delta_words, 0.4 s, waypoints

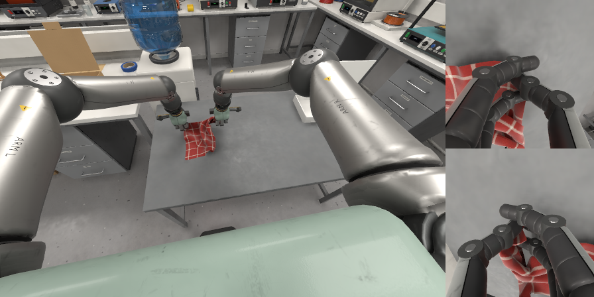R -11 591 598, -5 94 34, 16 34 -93, 0, tips 0 -6 143, 23 -12 141, 0 11 149, -23 0 144. L -216 590 564, -5 94 34, -16 -34 93, 0, tips 0 -2 142, 23 12 140, 0 -15 148, -23 7 141. Base. Head -10 55. Camera 1429, 0 82 57, 100 0 0

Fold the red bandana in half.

R left 4 down 14 away 22 tipaway 0t500520488i500500500m500480491r500492496 L left 4 down 14 away 22 tipaway 0t500483489i500501500m500520492r500502499
